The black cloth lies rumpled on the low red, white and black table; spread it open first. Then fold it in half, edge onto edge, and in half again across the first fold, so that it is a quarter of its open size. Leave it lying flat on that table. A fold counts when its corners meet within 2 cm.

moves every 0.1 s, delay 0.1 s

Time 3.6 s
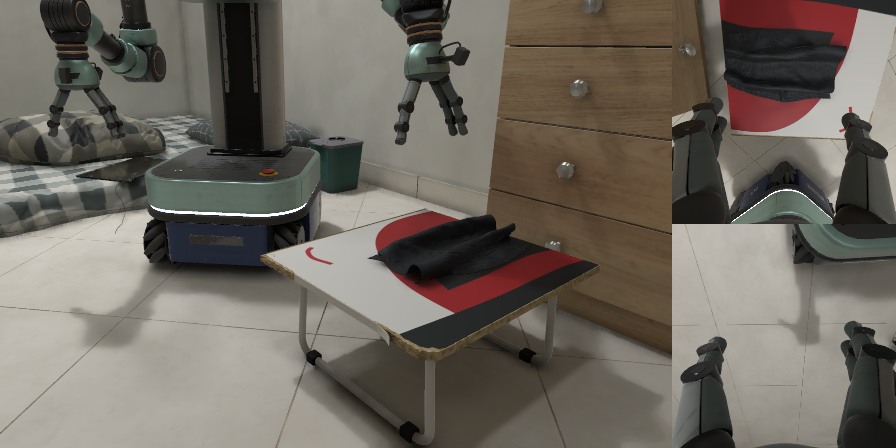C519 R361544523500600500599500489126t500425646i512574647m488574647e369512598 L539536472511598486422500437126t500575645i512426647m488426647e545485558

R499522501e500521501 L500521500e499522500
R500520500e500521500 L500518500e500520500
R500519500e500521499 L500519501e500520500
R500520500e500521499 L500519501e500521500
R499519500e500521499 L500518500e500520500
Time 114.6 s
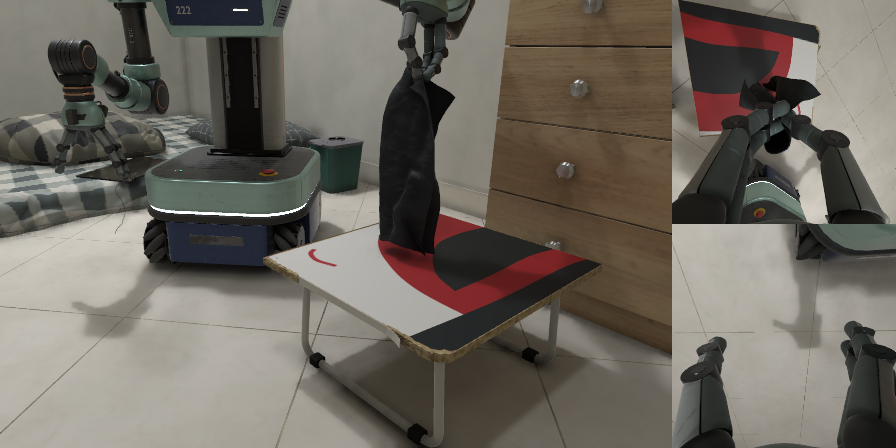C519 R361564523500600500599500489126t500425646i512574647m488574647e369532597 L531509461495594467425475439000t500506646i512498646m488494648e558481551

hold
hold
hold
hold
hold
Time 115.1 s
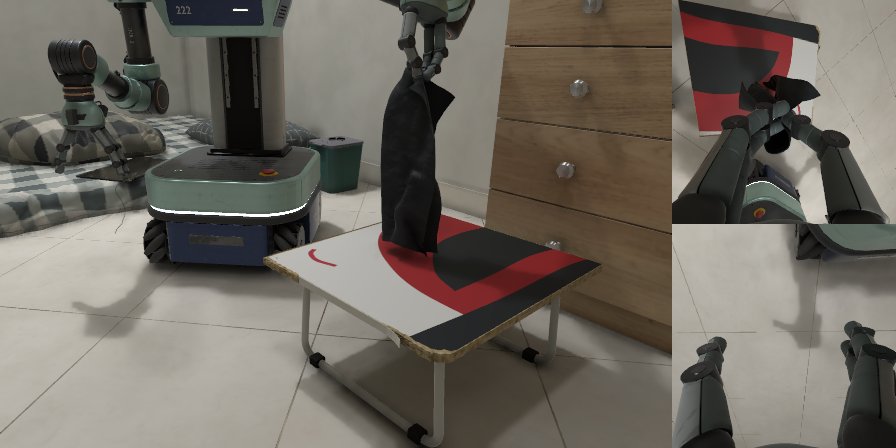C519 R361564523500600500599500489126t500425646i512574647m488574647e369532597 L531509461495594467425475439000t500506646i512498646m488494648e558481551

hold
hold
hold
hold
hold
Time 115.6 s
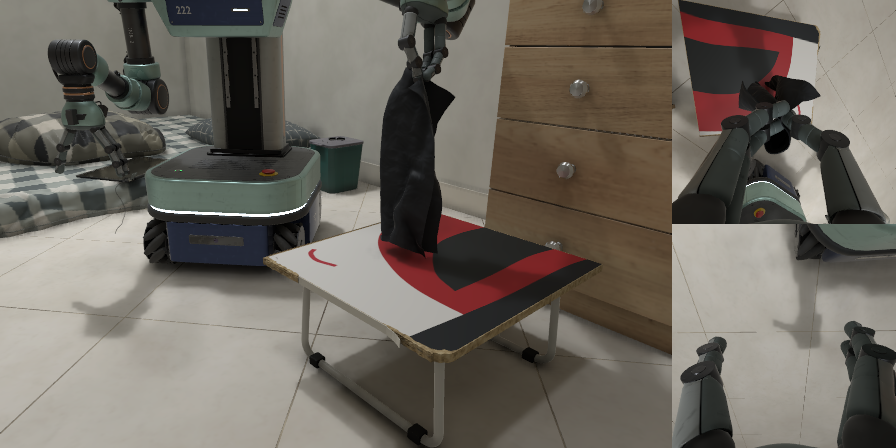C519 R361564523500600500599500489126t500425646i512574647m488574647e369532597 L531509461495594467425475439000t500506646i512498646m488494648e558481551

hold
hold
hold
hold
L508498509503500500500
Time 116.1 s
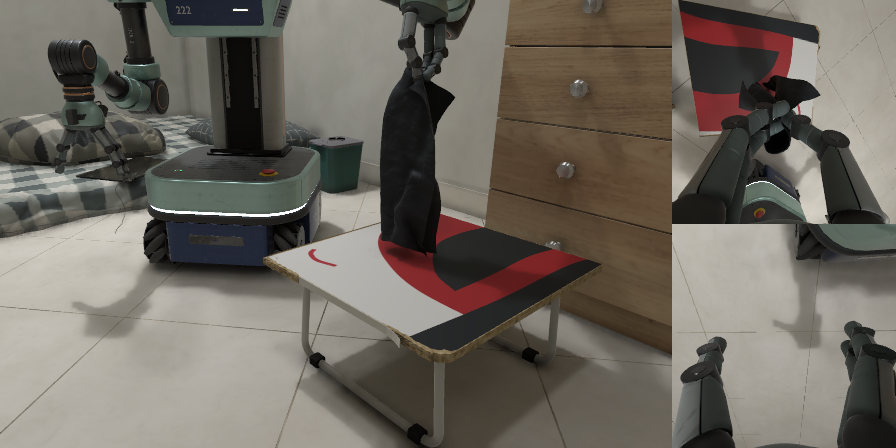C519 R361564523500600500599500489126t500425646i512574647m488574647e369532597 L531509461495594467425475439000t500506646i512498646m488494648e558481551

L517497518507500500500
L521496521509501501500
L519497519510501501500
L511499512
L504502505503500500500
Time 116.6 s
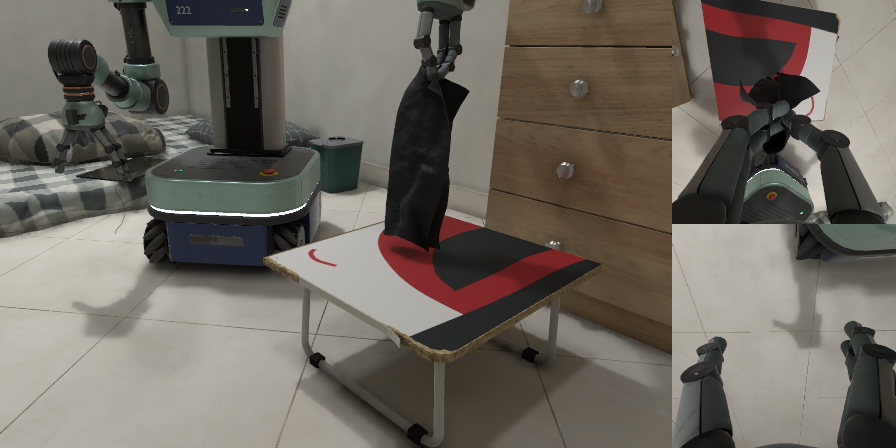C519 R361564523500600500599500489126t500425646i512574647m488574647e369532598 L539508468494597478424481437000t500506646i512498646m488494648e563466556

L496505499
L489510492
L485513489
L482514488499500501500
L481515487499500502500
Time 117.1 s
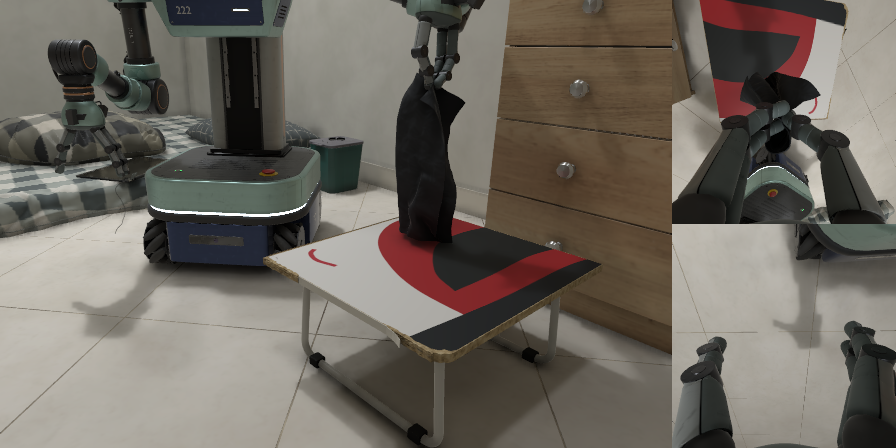C519 R361564523500600500599500489126t500425646i512574647m488574647e369532597 L535514466494598481425483437000t500506646i512498646m488494648e556484549

L481516486499500502500
L481518486499500502500
L481519486499500502500
L481520485499500501500
L480523484
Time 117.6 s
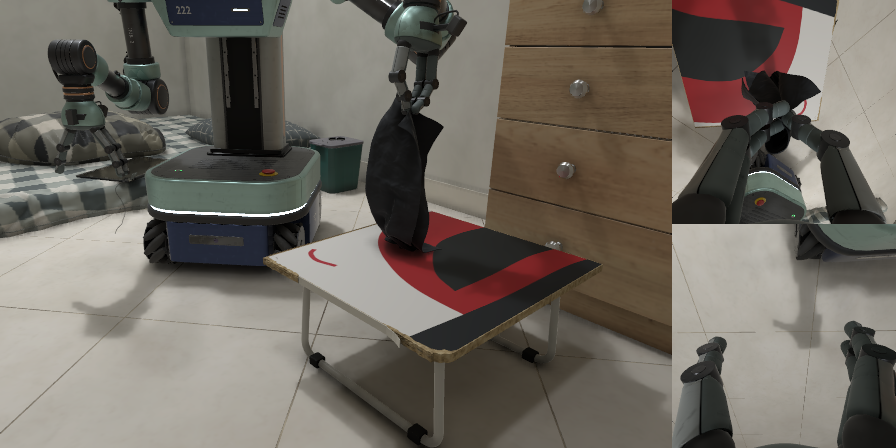C519 R361564523500600500599500489126t500425646i512574647m488574647e369532598 L525523458489597479425479437000t500506646i512498646m488494648e542500541

L479524484
L478525484
L479524484500500501500
L480524485
L479524484500500501500
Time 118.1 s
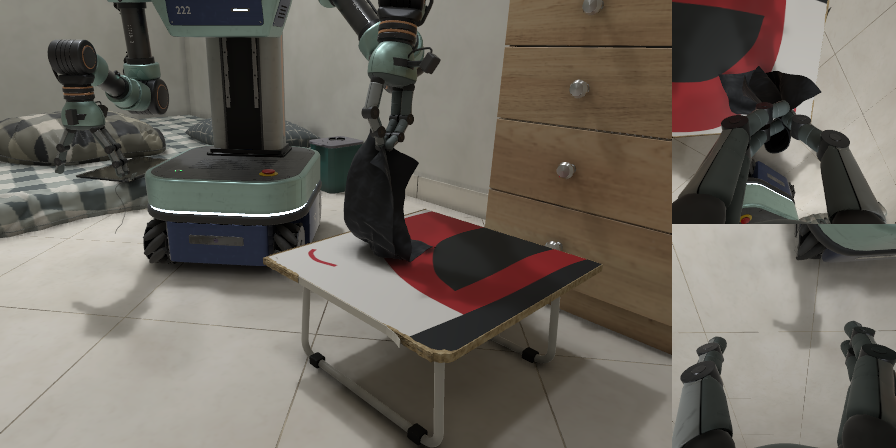C519 R361564523500600500599500489126t500425646i512574647m488574647e369532598 L514537449488597480425478437000t500506646i512498646m488494648e525510534

L479524484501500501500
L479525484501500502500
L482522486
L488513491500500501500
hold
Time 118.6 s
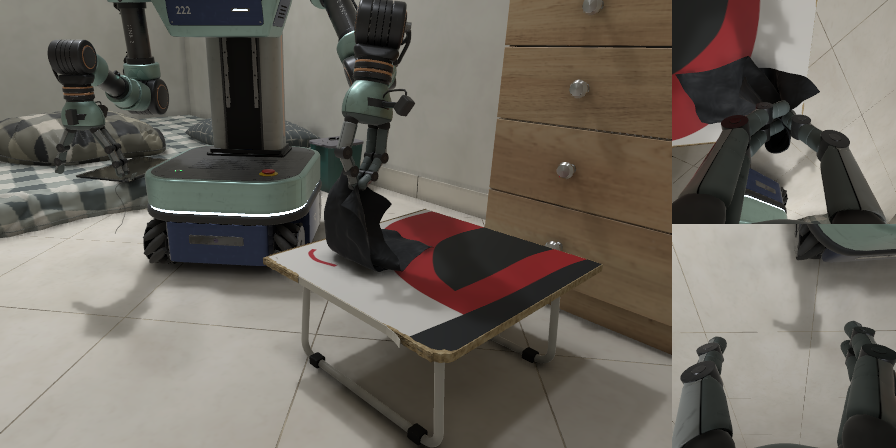C519 R361564523500600500599500489126t500425646i512574647m488574647e369532598 L504550441486597481426477437000t500506646i512498646m488494648e512513529

L500499500
hold
hold
hold
hold
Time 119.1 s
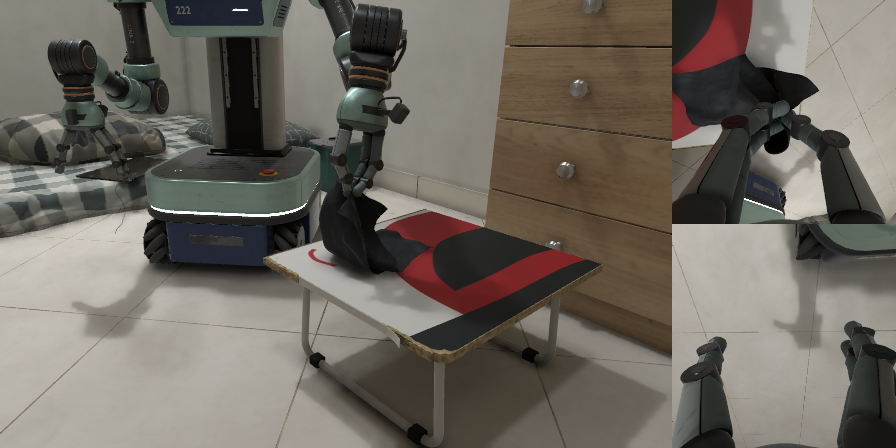C519 R361564523500600500599500489126t500425646i512574647m488574647e369532598 L503550441486597481426477437000t500506646i512498646m488494648e512513529

hold
hold
hold
hold
hold
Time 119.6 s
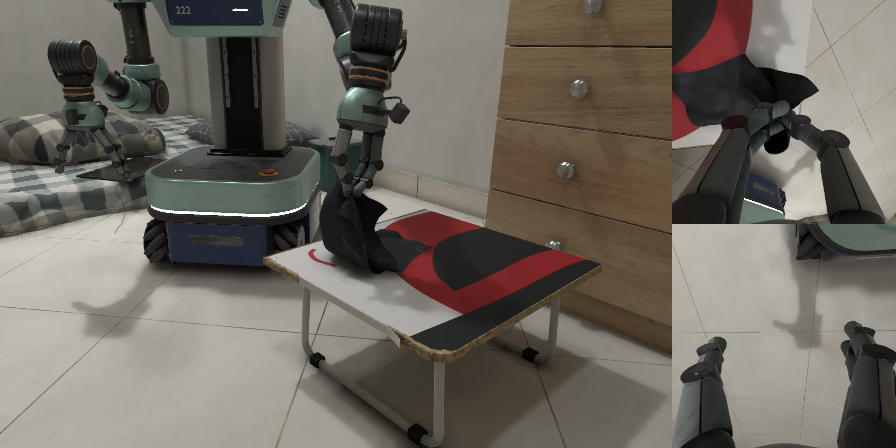C519 R361564523500600500599500489126t500425646i512574647m488574647e369532598 L503550441486597481426477437000t500506646i512498646m488494648e512513529

hold
hold
hold
L503483494498500499500
L506468488495500498500
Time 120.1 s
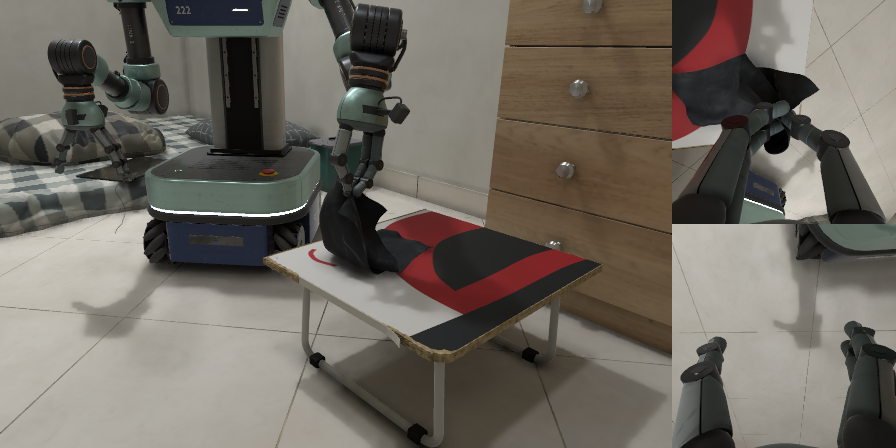C519 R361564523500600500599500489126t500425646i512574647m488574647e369532598 L504550441486597481426477437000t500506646i512498646m488494648e512513529

L507460485494499497500
L506463486495499497500
L506463485495499497500
L506465484495500497500
L506468483496500498500
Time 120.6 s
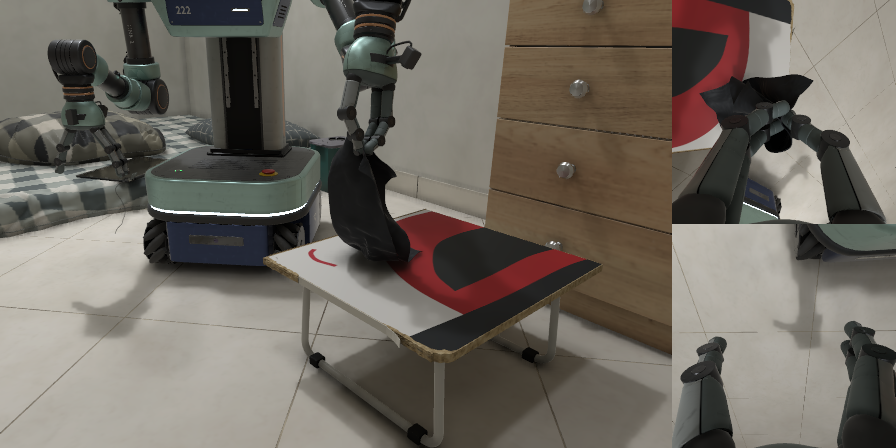C519 R361564523500600500599500489126t500425646i512574647m488574647e369532598 L508529431491595471425474439000t500506646i512498646m488494648e513506521

L506470482496499498500
L506470481497499497500
L505471481497500497500
L505473482497500498500
L505475484497499498500
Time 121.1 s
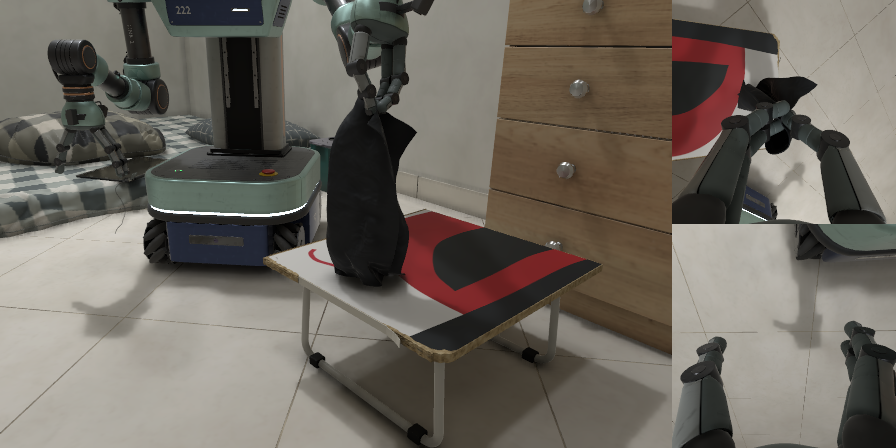C519 R361564523500600500599500489126t500425646i512574647m488574647e369532598 L511516422495594466425474440000t500506646i512498646m488494648e511498513

L504479487497499497500
L503485491497500498500
L502491495498500499500
hold
hold
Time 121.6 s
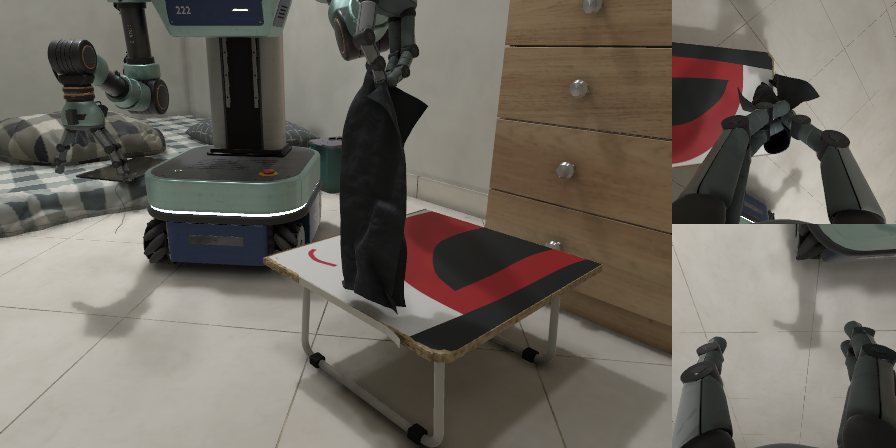C519 R361564523500600500599500489126t500425646i512574647m488574647e369532598 L513508417498593462424474440000t500506646i512498646m488494648e509492508

hold
hold
hold
hold
hold
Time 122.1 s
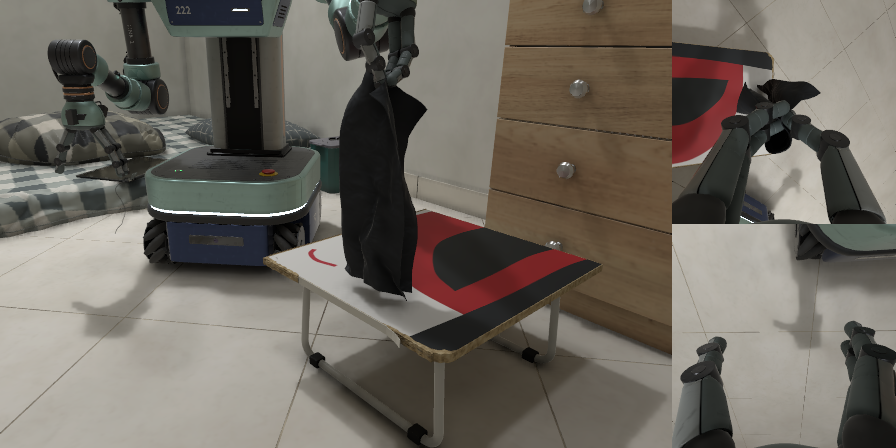C519 R361564523500600500599500489126t500425646i512574647m488574647e369532598 L512508417498593462424474440000t500506646i512498646m488494648e509492508

hold
hold
hold
hold
hold
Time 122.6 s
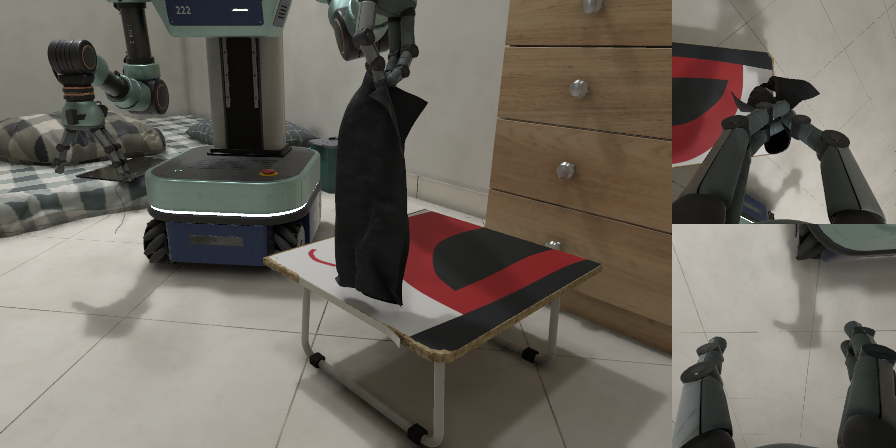C519 R361564523500600500599500489126t500425646i512574647m488574647e369532598 L512508417498593462424474440000t500506646i512498646m488494648e509492508

hold
L503504507502500500500
L508510514503500499500
L511514518503500499500
L511515520504500499500
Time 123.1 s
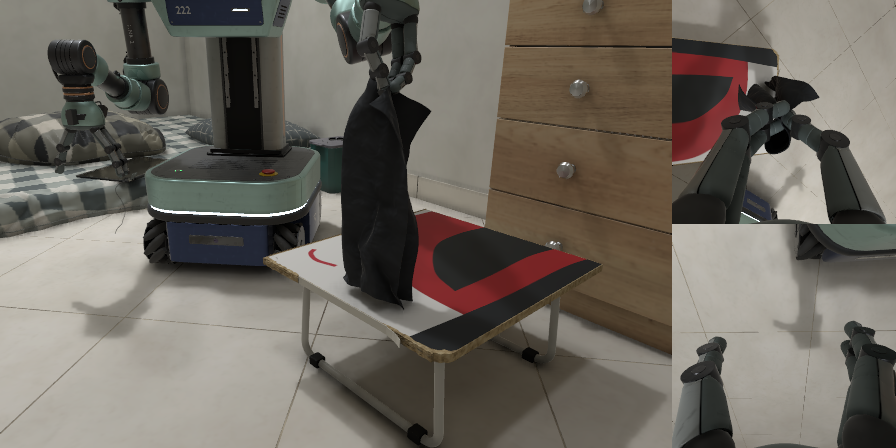C519 R361564523500600500599500489126t500425646i512574647m488574647e369532598 L515512421499594465424477439000t500506646i512498646m488494648e512495511

L511516520504500499500
L512516520504500499500
L513517521503500499500
L514518522503499498500
L515521522504499498500
